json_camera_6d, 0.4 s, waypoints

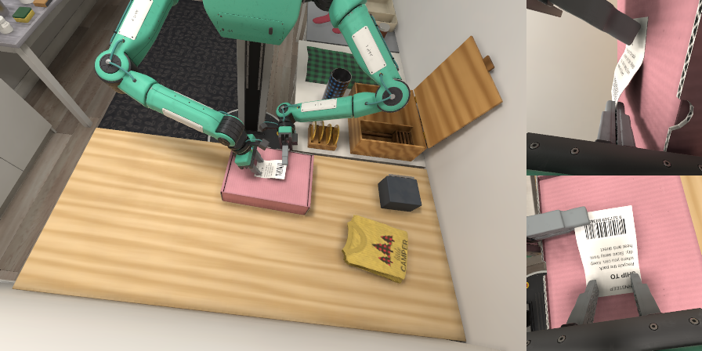R -16 -34 904, 41 48 78, -16 87 -46, 43. L 80 -49 907, -6 93 -35, 14 36 92, 0. Base. Camera 888, 7 -46 -89
{"right": {"position": [-0.016, -0.034, 0.904], "rotation": [0.899, -0.062, -0.434, -0.161, 0.874, -0.458], "gripper": 0.043}, "left": {"position": [0.080, -0.049, 0.907], "rotation": [-0.988, -0.009, 0.154, 0.141, 0.357, 0.924], "gripper": 0.000}, "base": [0.000, 0.000, 0.000]}

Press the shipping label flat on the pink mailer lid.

{"right": {"position": [-0.017, -0.032, 0.908], "rotation": [0.900, -0.057, -0.431, -0.163, 0.876, -0.454], "gripper": 0.044}, "left": {"position": [0.081, -0.050, 0.904], "rotation": [-0.988, -0.009, 0.153, 0.140, 0.355, 0.924], "gripper": 0.011}, "base": [0.000, 0.000, 0.000]}
